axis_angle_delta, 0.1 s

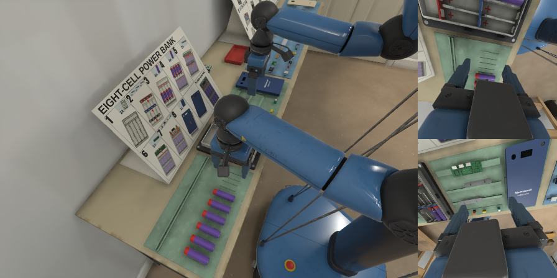R 421 -217 104, 0 0 -100, 0 -100 0, 94. L 386 112 61, 0 -1 -100, -100 1 0, 75. Base. Camera 270 422 626, 30 -53 -79, -91 -42 -7

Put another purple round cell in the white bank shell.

right position: 0.0 0.0 0.0
left position: -0.3 4.0 -0.5; rotation: 0.96 -0.27 0.02 0.4
base: 0.0 0.0 0.0
